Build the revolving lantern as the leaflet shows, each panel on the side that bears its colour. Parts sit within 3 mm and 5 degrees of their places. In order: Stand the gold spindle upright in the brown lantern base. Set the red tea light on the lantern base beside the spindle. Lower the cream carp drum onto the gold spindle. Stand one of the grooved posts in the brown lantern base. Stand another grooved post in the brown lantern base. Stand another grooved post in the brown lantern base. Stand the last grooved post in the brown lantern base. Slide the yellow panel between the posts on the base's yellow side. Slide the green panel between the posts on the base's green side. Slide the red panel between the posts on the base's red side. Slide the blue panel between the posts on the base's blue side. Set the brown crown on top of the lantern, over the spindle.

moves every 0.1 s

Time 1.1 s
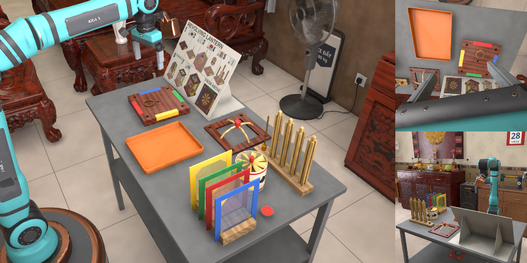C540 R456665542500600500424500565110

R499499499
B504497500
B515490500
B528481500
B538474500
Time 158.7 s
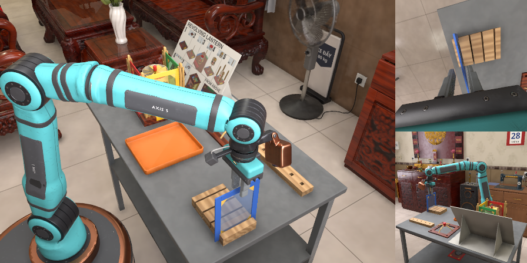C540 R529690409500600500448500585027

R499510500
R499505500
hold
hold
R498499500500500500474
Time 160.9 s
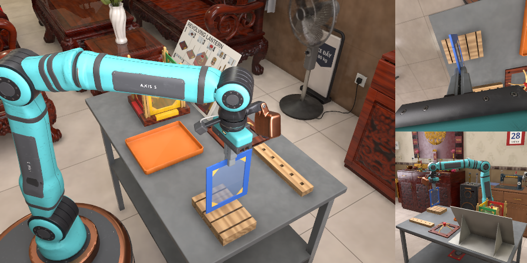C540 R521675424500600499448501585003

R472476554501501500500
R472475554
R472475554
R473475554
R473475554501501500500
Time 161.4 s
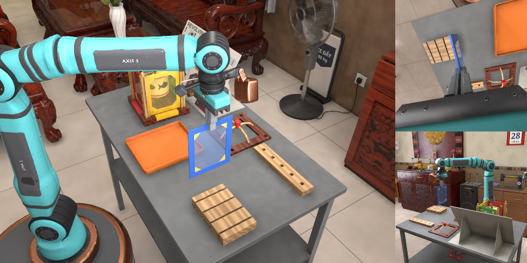C540 R509665449500600499449500586003

R473476555
R472475555
R472475555500501500500
R473475555
R473475555
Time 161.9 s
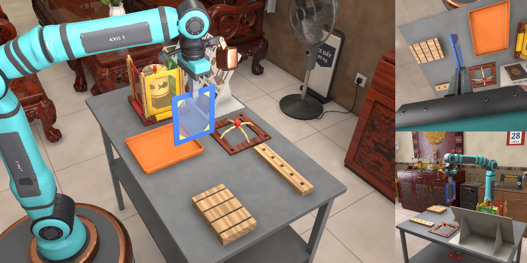C540 R498655471500600499450501587003

R474475555
R474474555501501500500
R474475555
R474475555
R475474555501501501500
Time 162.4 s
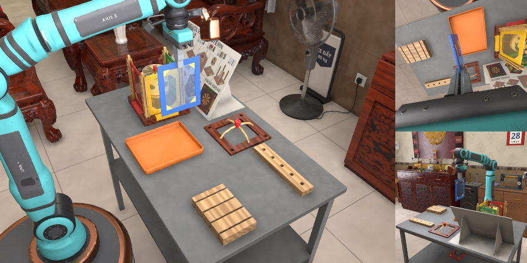C540 R485643499501600499451501587003

R476474555
R476474555
R476475556501501500500
R477474556
R478475557
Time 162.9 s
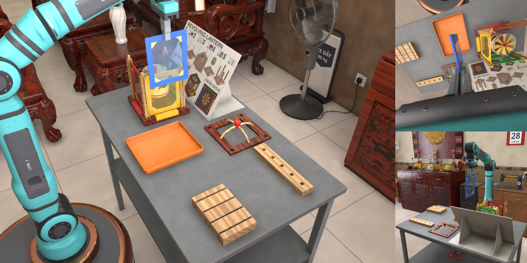C540 R474631524501600499452501588003

R478477558
R478479558501501501500
R477482559
R477485559
R476490560500501500500
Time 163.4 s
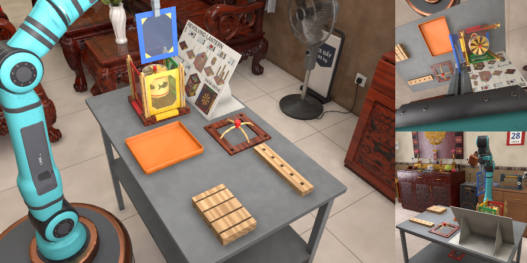C540 R464622551500600500453500588003

R475493560
R474498560
R473502559
R474510556
R476516552
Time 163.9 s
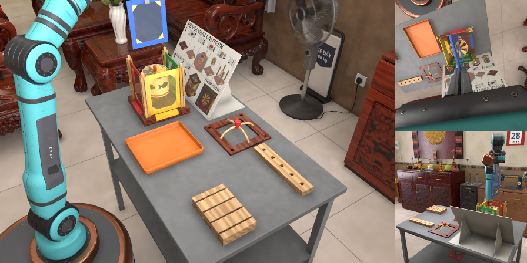C540 R452622578501600499454501589003

R482522540
R487523526
R493520512
R497514504
R500507500
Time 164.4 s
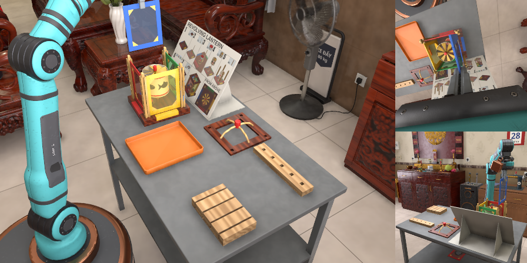C540 R446632590500600500454501589003

hold
R500500499
hold
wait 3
R501499498
R501499497
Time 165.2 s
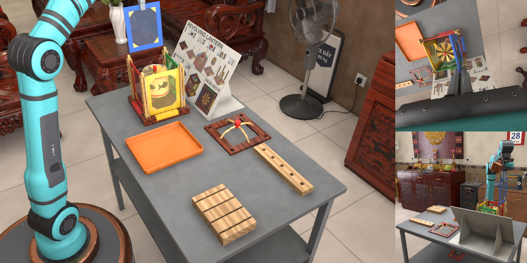C540 R447633590500600500454500589003

hold
hold
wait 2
R500500499
R500501499
R500503499
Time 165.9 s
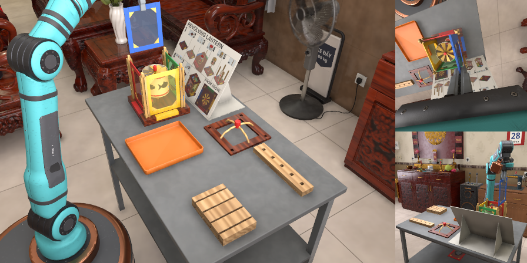C540 R447633590500600500454500589003

R499505498
R499506498
R499505498
R500505499
R500505499
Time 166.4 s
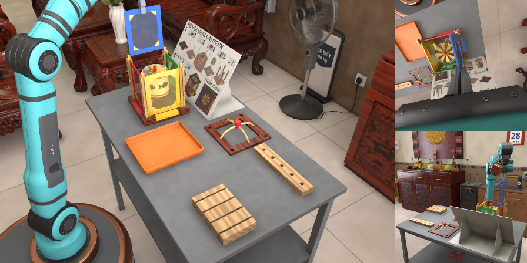C540 R447637590500600500454500589003

R500505499
R500505498
R500505498
R499505499
R499505499
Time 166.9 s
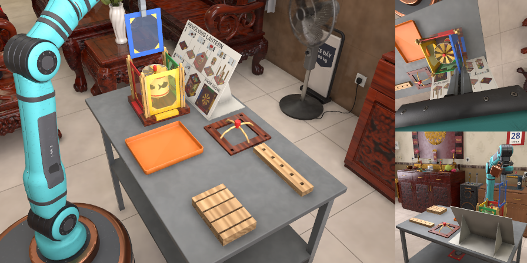C540 R447639590500600500454500589003

R499505499
R500505498
R500505499
R500503499
hold
